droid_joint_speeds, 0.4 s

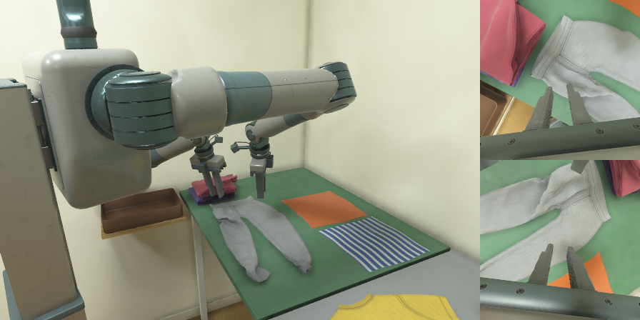R joints 92 9 -118 96 74 -52 -32, 599 66 912, 20 18 -96, 76 59 27, 28. L joints 26 35 -40 125 34 -109 73, 508 225 881, 25 4 -97, 35 -94 5, 28. Torso joints 810. Base. Camera -127 -736 1414, 58 74 -33, 78 -63 -3

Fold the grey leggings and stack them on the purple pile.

[0.02, 0.23, -0.03, 0.41, -0.12, -0.18, 0.72, 0.75, 0.17, -0.06, -0.19, -0.06, 0.15, -0.10, 0.74, 0.75, -0.001, 0.000, 0.000, 0.000]
